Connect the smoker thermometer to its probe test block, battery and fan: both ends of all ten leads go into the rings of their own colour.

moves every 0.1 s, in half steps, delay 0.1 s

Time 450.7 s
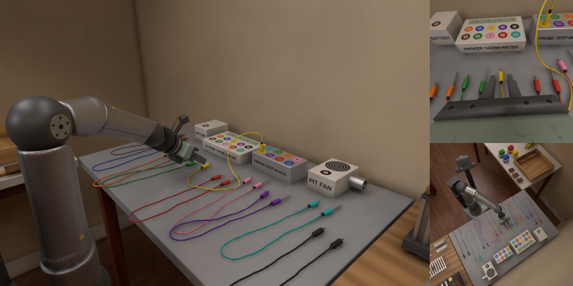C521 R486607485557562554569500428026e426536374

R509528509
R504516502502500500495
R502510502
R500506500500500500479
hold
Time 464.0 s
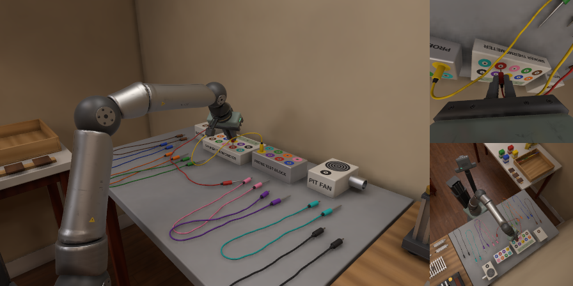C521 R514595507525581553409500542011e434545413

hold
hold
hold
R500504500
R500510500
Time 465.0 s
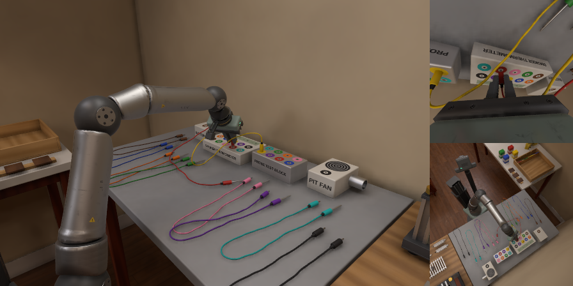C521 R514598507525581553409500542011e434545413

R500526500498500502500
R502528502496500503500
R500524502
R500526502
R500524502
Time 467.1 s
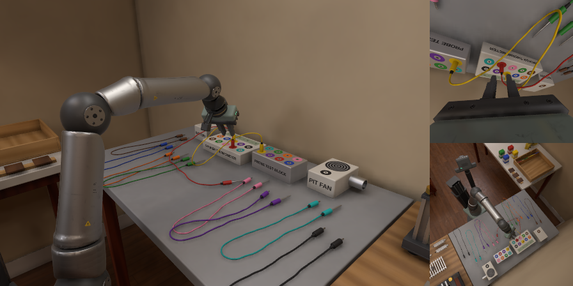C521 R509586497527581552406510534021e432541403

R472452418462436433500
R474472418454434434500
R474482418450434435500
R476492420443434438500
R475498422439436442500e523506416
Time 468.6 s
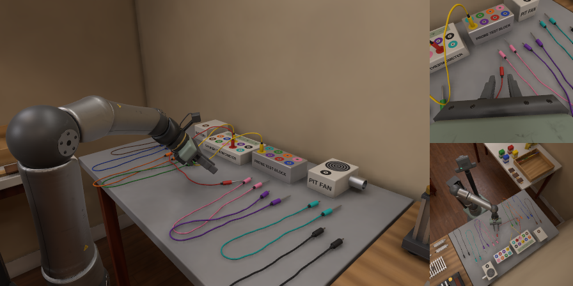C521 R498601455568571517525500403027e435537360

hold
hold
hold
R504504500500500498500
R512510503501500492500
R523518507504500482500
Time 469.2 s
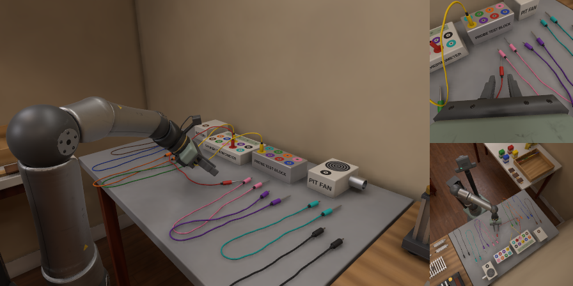C521 R499602455569571518525500403027e434537361

R531526508507502477500
R533536510504500482500
R529540510501500490500
R518532504501500494500
R508522501502500498494
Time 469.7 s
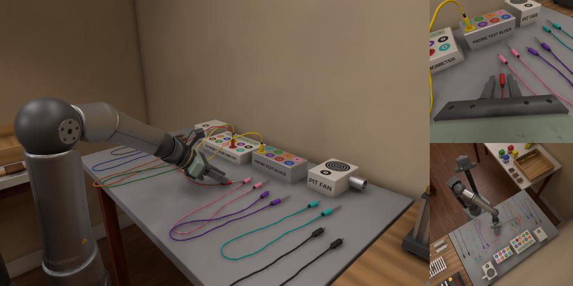C521 R506611458578559519524500403027e432536370

R502514498
R502508500500500500479
hold
R500502502
hold
R500500502
R496492500502500502500
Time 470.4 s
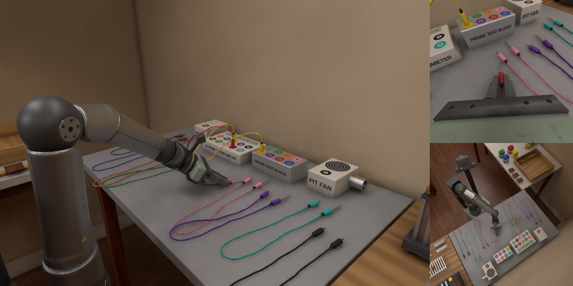C521 R507613457579559520524500403012e431536372

R492480499505500509500
R490464497517502526500e519504442
R486452496531506546500
R485444494542512564500
R485438494551520575500e548520421
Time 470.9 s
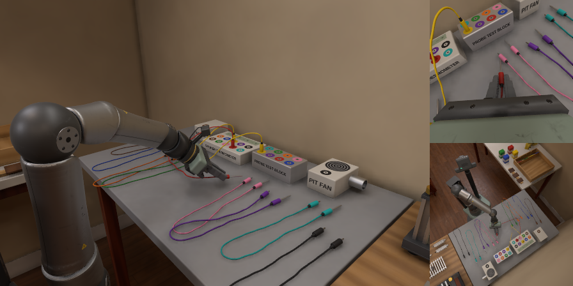C521 R505606457567570526520517404012e435537361

R489438493553530579500e555522434
R493444493549538579500e548522452
R497446494545546576500
R503446492541554574500
R509446493533562571500
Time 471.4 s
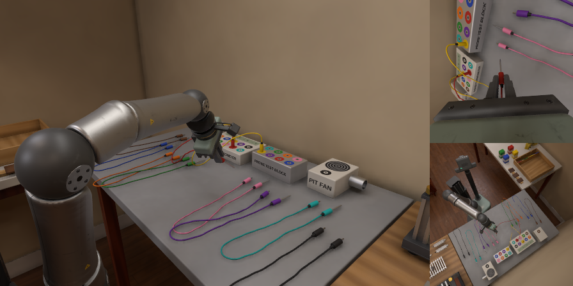C521 R502590455522583551464556425012e446542345

R513446492528568566500
R517446492525576560500
R523446491520582553500
R531446496512586548500
R538448501507588541500
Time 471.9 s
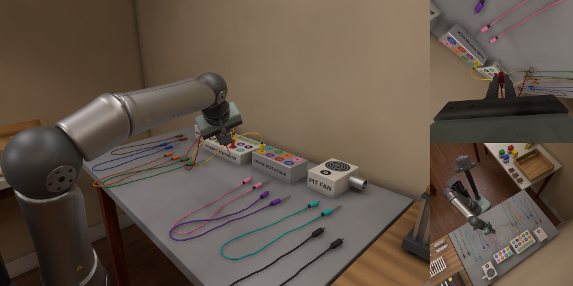C521 R507575452514576563405528488012e440540347

R551452510504594533500
R564458518503594525500
R583468532502586514500
R595478544501572508500
R606490556500542502500
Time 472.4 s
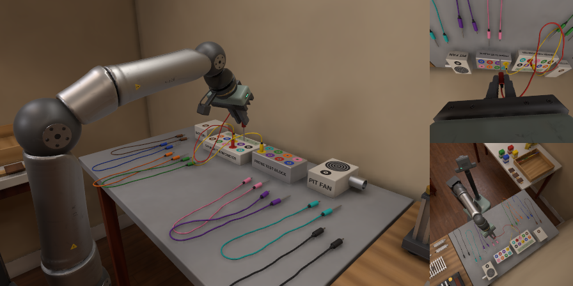C521 R522562456540580544425501566012e432536373

R608502558
R595534550
R572562539
R538578521
R511582505
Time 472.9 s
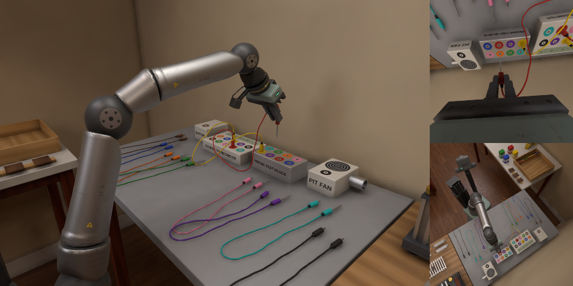C521 R548568470546581536439500579012e445544406

R496560500e486496498
R498538500
R498518500
hold
hold
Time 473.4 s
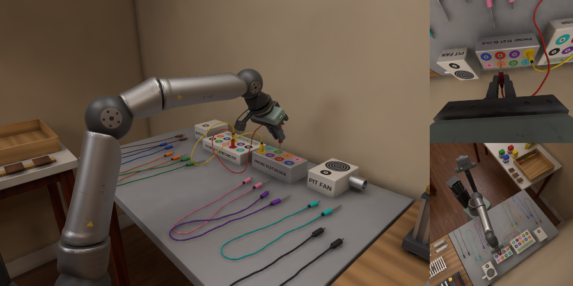C521 R550582470547581536438500579012e443544406

hold
hold
R500508502
R498516502
R498518502
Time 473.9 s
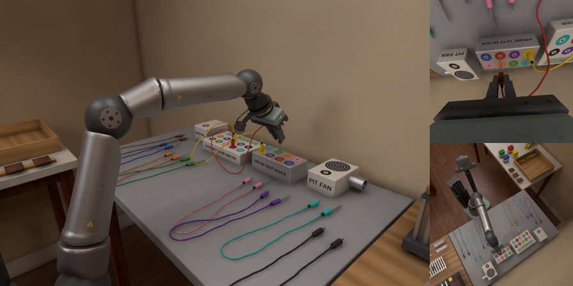C521 R550583470547581536438500579012e443543406

R500516500
R500516500
R500520500
R500526500
R500534500
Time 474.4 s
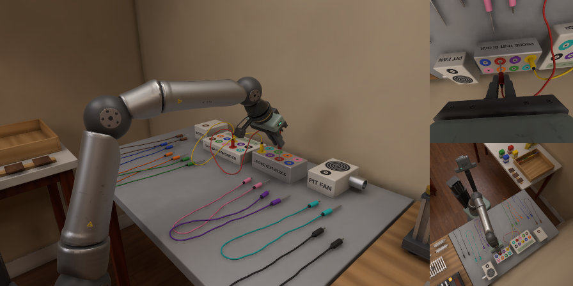C521 R549588470547581536438500579012e443543406

R498538500
R500544500
R500552502495500505500
R501556504493500509500
R502536502495500507500
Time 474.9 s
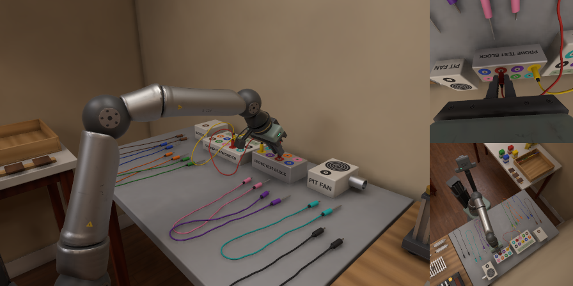C521 R550596470547580536438500579012e443543406

R500528502
R500516502498500504500
R498504502498500502500
R498502500
R498500500
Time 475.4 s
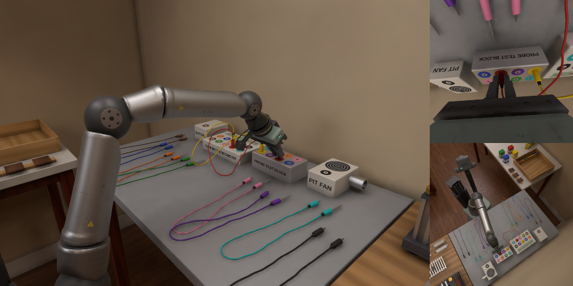C521 R550597470547581536439500579012e443544406

R498500500500500502500
hold
R498500500500500502510
R498500500500500502507
R498500500500500500500
R500500500
R500498500
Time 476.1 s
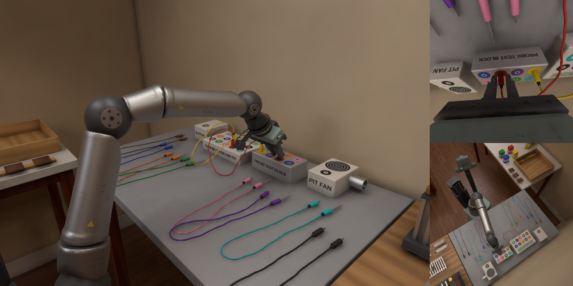C521 R549597470546581536439500579019e443543406

R497490496
R489474491
R476450483
R465434475496494498500
R464430467484466482500
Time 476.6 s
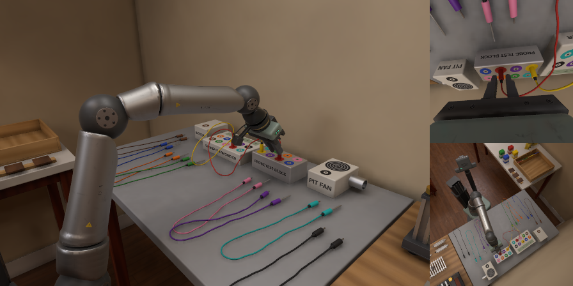C521 R547591468546581536439500579019e441542403

R464438467470438464503
R462450467466426453500
R459464471464422447500
R459476473463424443500
R459484475461426439504
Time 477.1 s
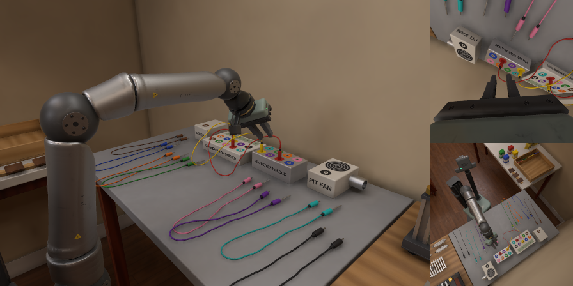C521 R536576460552574543415541532022e433536380

R459490477459428438500
R456496478455430440500e498508407
R456504482451432443500
R456510482446434447500
R458518483442434450500
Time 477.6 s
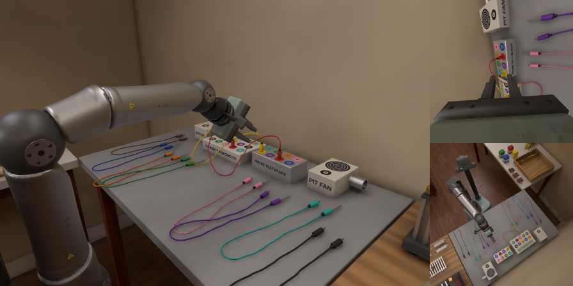C521 R524573454558562553455578456026e431537355

R462526485439432454500
R473540493439430458500
R482552498438430460500
R490560503443428459500
R495564505447430457500
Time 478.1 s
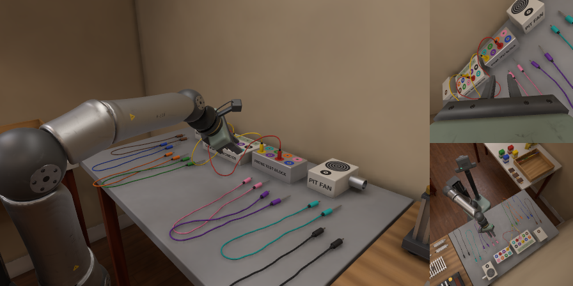C521 R515582451551569551530542414026e438541344

R501566506460442465500
R503566508473460474500
R503552504488480486500
R501534504497494496500
R502516500
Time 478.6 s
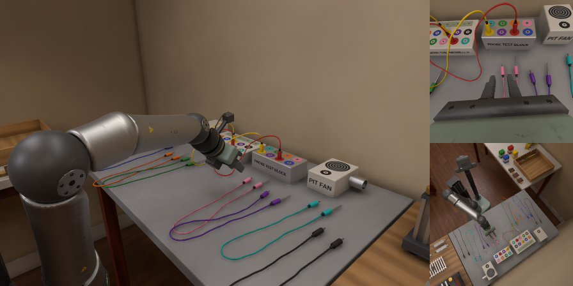C521 R515599453548572551573500431026e445542344

R500506500500500500500
hold
hold
R505504505502500498500
R511510509507500495500
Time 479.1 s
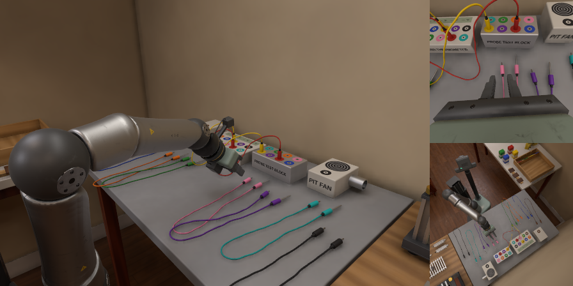C521 R516602453548571551573500432026e444542345

R520518519511500489500
R525526523516498484500
R525538527514498486500
R523542523509498493500
R516534514504500497500
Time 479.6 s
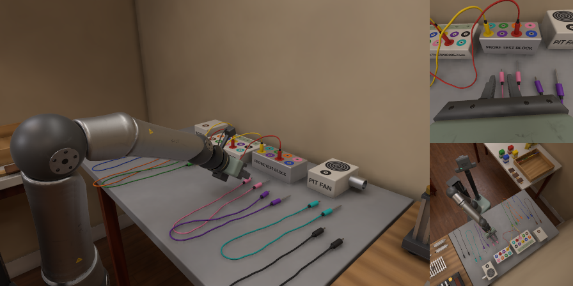C521 R521608458554561558574500432026e439538356

R505520505502500498495
R500512500
R502508500500500500476
hold
hold
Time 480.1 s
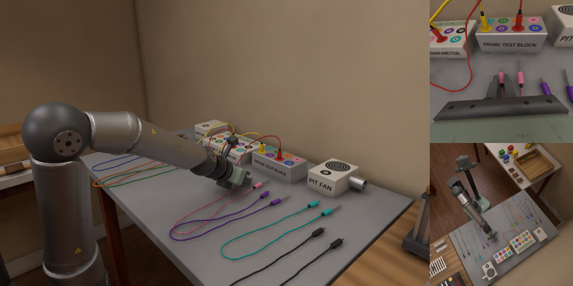C521 R523613459555558560574500433012e438537365

hold
R498502500500500502500
R496492498500500504500
R493480493501500510500
R493468489503502527500
R492464487504504547500
